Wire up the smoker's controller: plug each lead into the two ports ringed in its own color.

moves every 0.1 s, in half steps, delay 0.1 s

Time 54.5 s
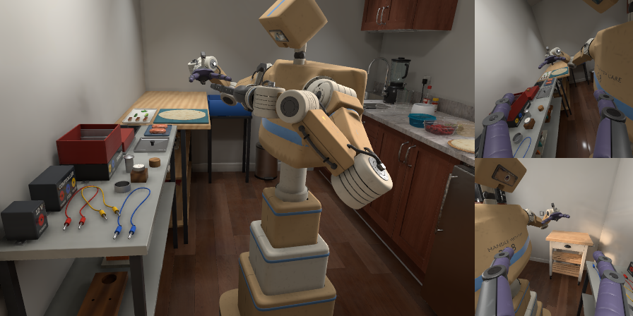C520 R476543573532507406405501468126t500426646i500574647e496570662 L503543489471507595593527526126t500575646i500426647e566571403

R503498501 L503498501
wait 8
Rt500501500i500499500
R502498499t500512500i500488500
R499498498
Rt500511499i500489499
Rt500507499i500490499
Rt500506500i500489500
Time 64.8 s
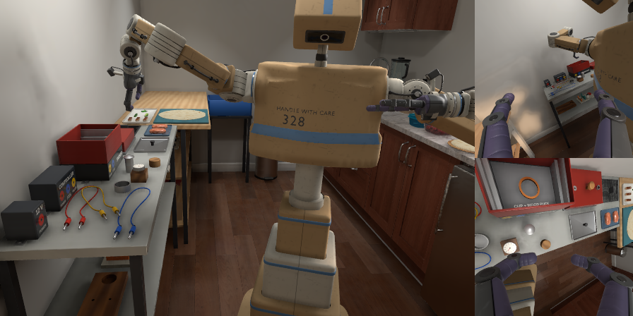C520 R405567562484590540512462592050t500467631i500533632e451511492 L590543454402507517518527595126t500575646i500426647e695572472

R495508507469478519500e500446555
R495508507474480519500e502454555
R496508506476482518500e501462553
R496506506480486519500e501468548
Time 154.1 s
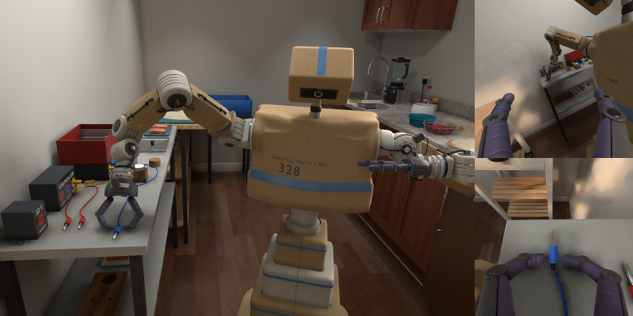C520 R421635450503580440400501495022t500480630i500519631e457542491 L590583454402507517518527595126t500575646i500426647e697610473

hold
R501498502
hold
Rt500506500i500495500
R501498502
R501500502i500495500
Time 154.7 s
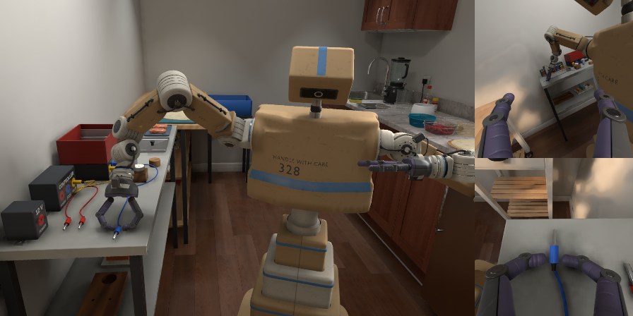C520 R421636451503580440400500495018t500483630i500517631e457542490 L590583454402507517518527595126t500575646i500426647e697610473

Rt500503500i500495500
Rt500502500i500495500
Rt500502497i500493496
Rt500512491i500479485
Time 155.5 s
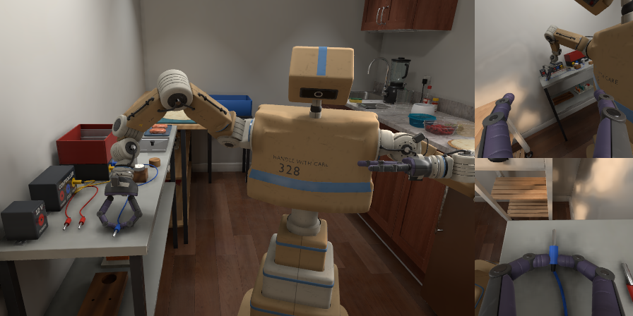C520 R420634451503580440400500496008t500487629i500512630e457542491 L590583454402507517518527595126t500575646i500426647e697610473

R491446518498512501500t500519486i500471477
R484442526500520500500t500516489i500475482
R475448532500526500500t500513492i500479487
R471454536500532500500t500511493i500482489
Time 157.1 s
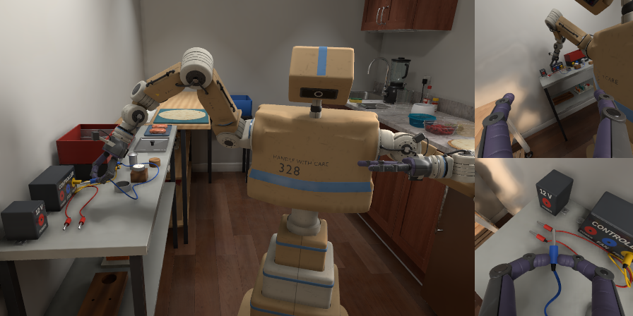C520 R395611480454580461436501577008t500487630i500512631e472527496 L590583454402507517518527595126t500575646i500426647e697610473

R467506538500536500500
R467512538500536500500
R467516538500536500500e491518482
R466520536500534500500e488520484
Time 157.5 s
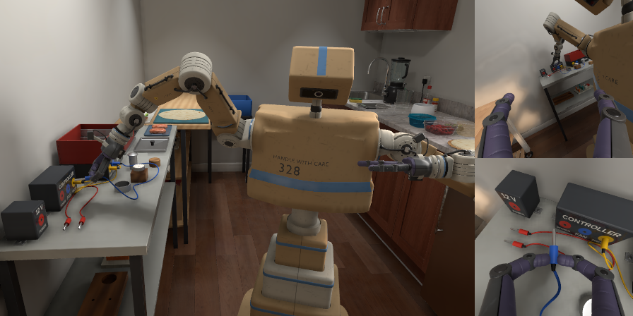C520 R388614489445580475459501591008t500487630i500512631e472530492 L590583454402507517518527595126t500575646i500426647e697610473

R468522535501532502500t500515490i500477483e486524480
R470524534501532502500
R474528528500528500500
R478532519500518500500t500516489i500475481
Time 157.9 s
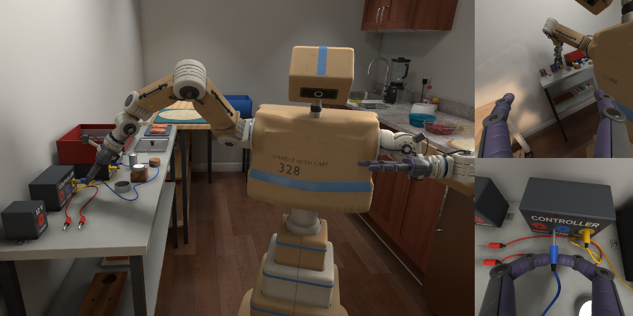C520 R381619496440580489483501599008t500487630i500512631e468535489 L590583454402507517518527595126t500575646i500426647e697610473

R486534513500510500500
R492528506500504500500
R497518504
R501506502
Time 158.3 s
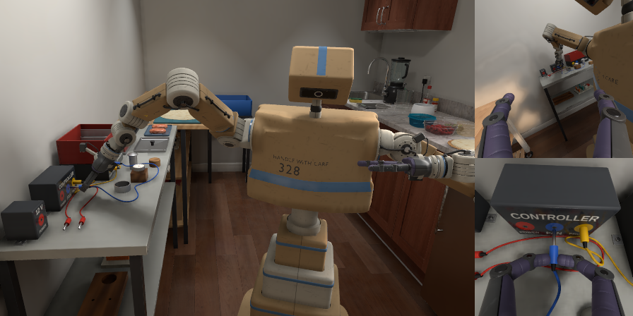C520 R378626498440580493490501599008t500487630i500512631e464540487 L590583454402507517518527595126t500575646i500426647e697610473

hold
R501498502
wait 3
R498498501
R495498503
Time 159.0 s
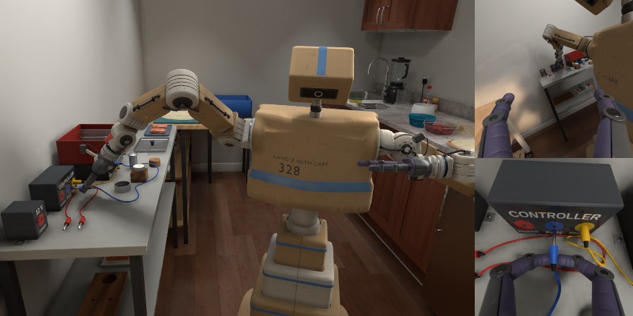C520 R378627498440580493490501599008t500487630i500512631e463541486 L590583454402507517518527595126t500575646i500426647e697610473

R492498502
R489498501
R489498501
R492496502
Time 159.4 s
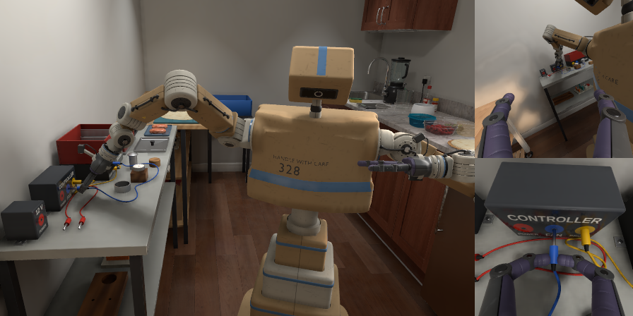C520 R376627498440580493490501599008t500487630i500512631e462542487 L590583454402507517518527595126t500575646i500426647e697610473

R492496502
R491496500
R494498501
R496498502
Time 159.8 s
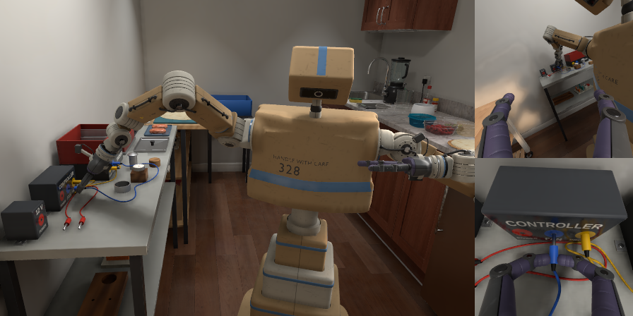C520 R374627498440580493490501599008t500487630i500512631e460542487 L590583454402507517518527595126t500575646i500426647e697610473

R496496502
R494496501t500518487i500472477
R494498501t500520485i500469474
R494498501t500522483i500467470
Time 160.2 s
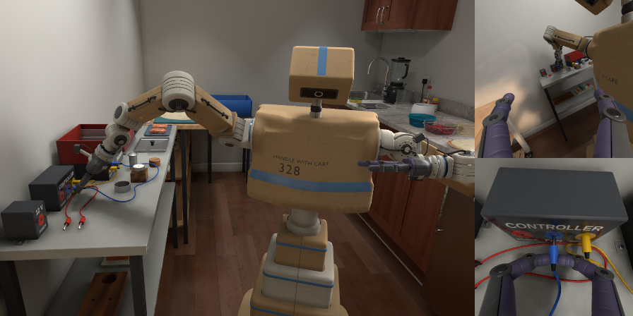C520 R373627498440580493490501599008t500487630i500512631e460542487 L590583454402507517518527595126t500575646i500426647e697610473

R494498501t500523482i500466468
R492498502
R492498502
R492496502
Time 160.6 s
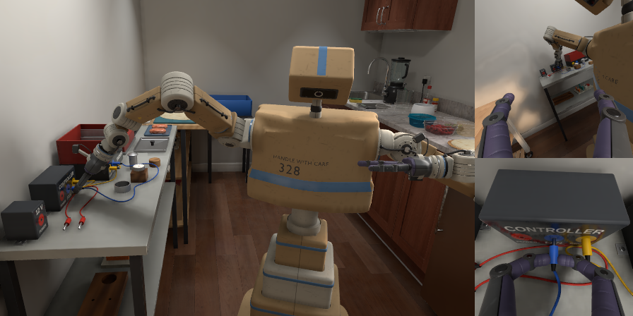C520 R372627498440580493490501599008t500487630i500512631e459543488 L590583454402507517518527595126t500575646i500426647e697610473

R492496502501502502500
hold
hold
R495498503
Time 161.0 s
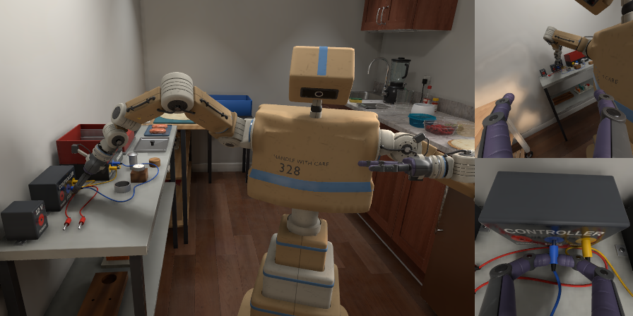C520 R371627498440580494490500600008t500487630i500512631e459543487 L590583454402507517518527595126t500575646i500426647e697610473

R495498503500500500500t500518487i500472477
R498498501t500507496i500488494
R503498501t500499500i500501500
R510498502t500497500i500503500
R517498503t500495500i500505500e509492500
R520498504
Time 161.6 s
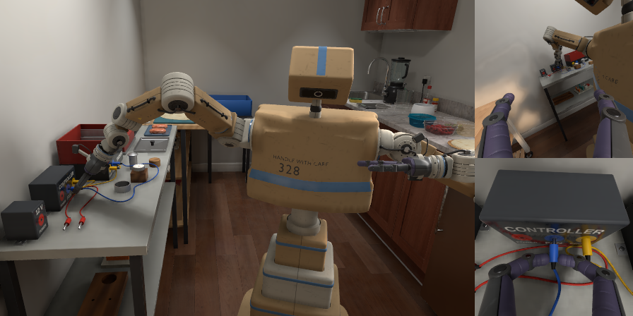C520 R372627498440580494490500600012t500485630i500514631e460543487 L589583454402507517518527595126t500575646i500426647e697610473

R517498503t500498500
R510498502
hold
hold
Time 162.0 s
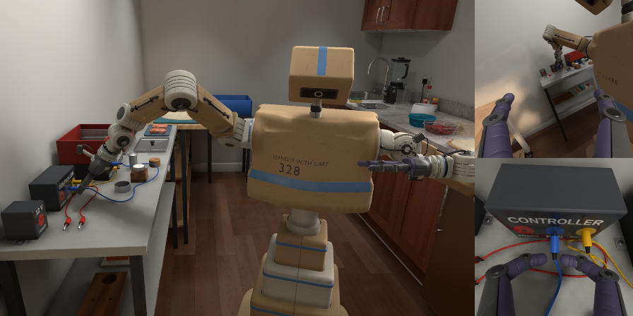C520 R375627498440580494490500600018t500482630i500517631e462542487 L590583454402507517518527595126t500575646i500426647e697610473

R504498503t500506500i500495500
hold
Ri500495500
R499498503t500504500i500494500
R492498502i500494500
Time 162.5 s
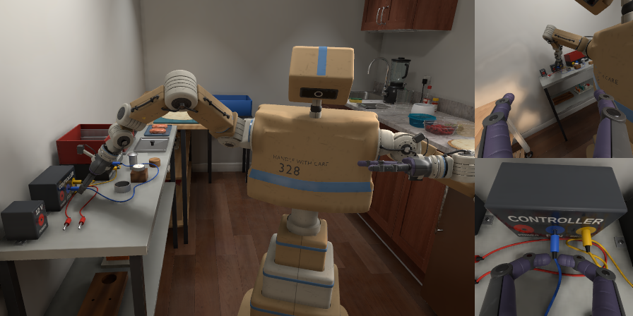C520 R376627498440580494490500600008t500488630i500513631e462542486 L590583454402507517518527595126t500575646i500426647e697610473

R487498500t500503500i500494499
R484496499t500498500i500497499
R479496499t500508495i500485491
R475498499t500517488i500474479
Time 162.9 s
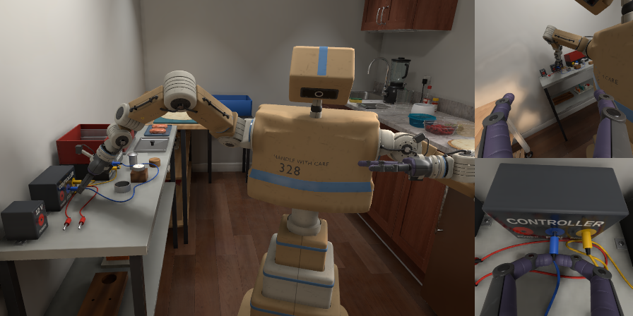C520 R374627498440580494491500600003t500490630i500509631e461542487 L590583454402507517518527595126t500575646i500426647e697610473

R472498498t500523481i500467467
R477498498
R478496500i500466468
hold
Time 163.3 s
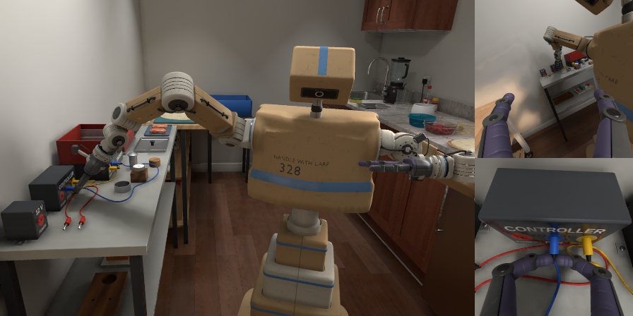C520 R372627498441580494491500600003t500490629i500509630e459543487 L590583454402507517518527595126t500575646i500426647e697610473

hold
hold
R489496501t500520484i500468472
R498496501t500509493i500482486
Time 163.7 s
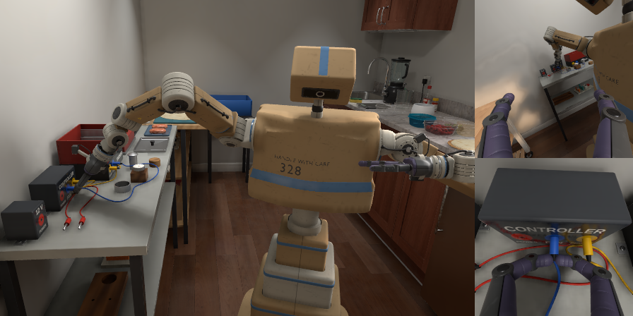C520 R372627498441580494491500600003t500491629i500510630e458544488 L590583454402507517518527595126t500575646i500426647e697609472

R500496500t500495500i500502497
R500492500t500490502i500510500
R504480500t500488503i500512501
R510470502500498500500t500490502i500511502
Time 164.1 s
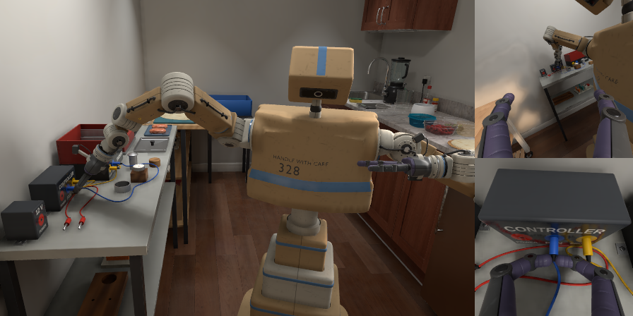C520 R372627498440580494490500600007t500488628i500511629e460543487 L589583454402507517518527595126t500575646i500426647e697610473

R515464499500494500500t500497500i500504501
R516460497501488502500t500501499e520472513
R516466492501480502500i500499500
R516476488501474502500
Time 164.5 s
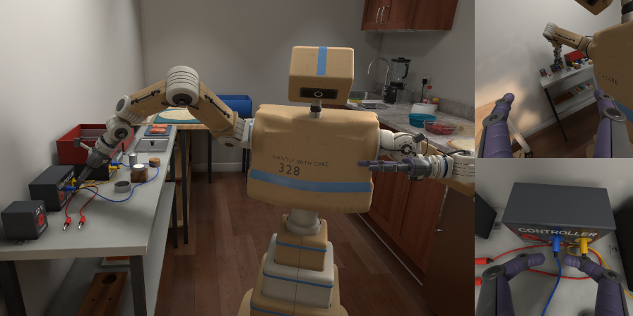C520 R375620497440579491485500599025t500479630i500520631e464538489 L590583454402507517518527595126t500575646i500426647e697610473

R515484481502470504500
R513492480502466504500
R512494479502464504500
R510494480500464504500
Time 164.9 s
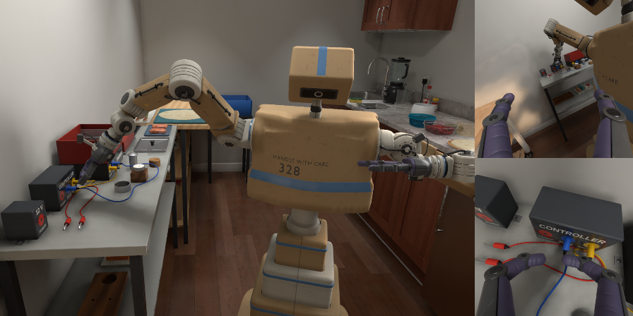C520 R378617492441578479464497593023t500480630i500520630e464535492 L590583454402507517518527595126t500575646i500426647e697610473

R513496480500464504500
R513496480499464503500
R511496481499466503500
R511498481500466504500e478496528
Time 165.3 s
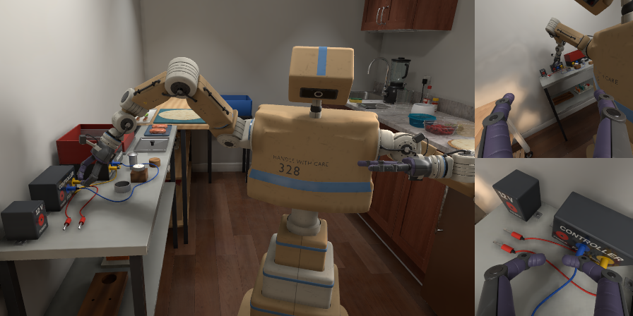C520 R381616487447577464440496580023t500480630i500519630e461533496 L590583454402507517518527595126t500575646i500426647e697610473

R511498481500466504500
R512496479497464504500
R512498479497464504500
R511500481500464504500
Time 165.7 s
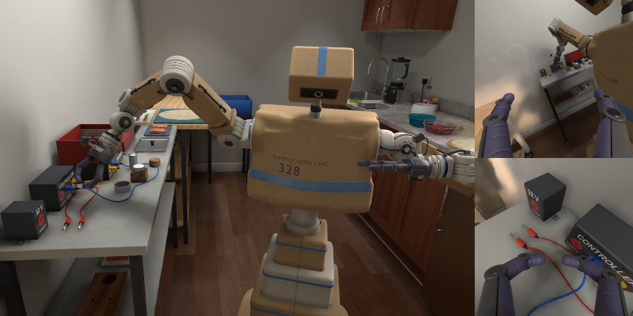C520 R383616482455575451421493561023t500480630i500519630e456533502 L590583454402507517518527595126t500575646i500426647e697610473

R511502481499464503500
R510504480497466504500
R510508480497466504500
R512512479497464504500
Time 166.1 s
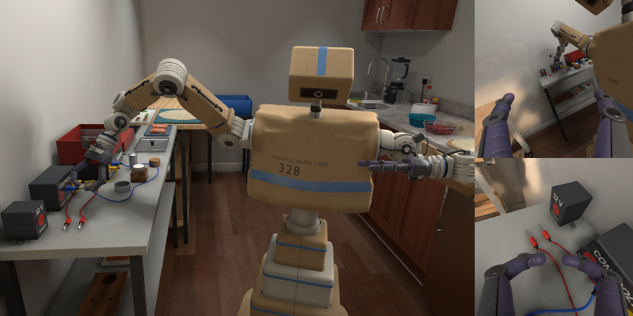C520 R386617477468573440408491538023t500480630i500519630e451536506 L590583454402507517518527595126t500575646i500426647e697610473

R512518479497464504500
R510520480496464502500e464530526
R510520480496468502500e466526532
R511520481496470502500e469528528
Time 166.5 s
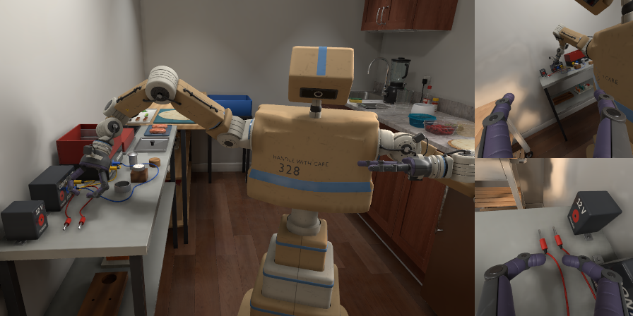C520 R388621471484572432401489512023t500480630i500519630e443542511 L590583454402507517518527595126t500575646i500426647e697610473

R509516482496476502500e476528518
R507514488498482501500
R504510494498490501500
R503506496
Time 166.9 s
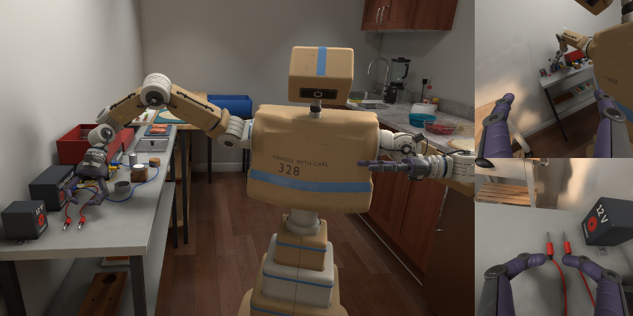C520 R390626467496570429401488493023t500480630i500519630e438547515 L589583454402507517518527595126t500575646i500426647e697610473

hold
hold
hold
R501502497
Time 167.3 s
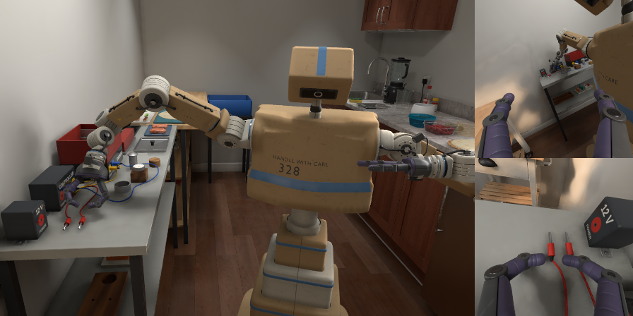C520 R390627466497570429401488492023t500480630i500519630e437549516 L589583454402507517518527595126t500575646i500426647e697610473

R503510492
R506518488
R505524487502500499500
R503524488
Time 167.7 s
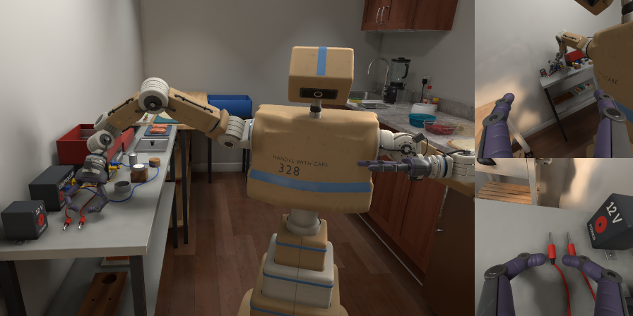C520 R391630464497570429401488492023t500480630i500519630e436550514 L589583454402507517518527595126t500575646i500426647e697610473

R504520489500502500500
R504512494
R502506499
R502500499
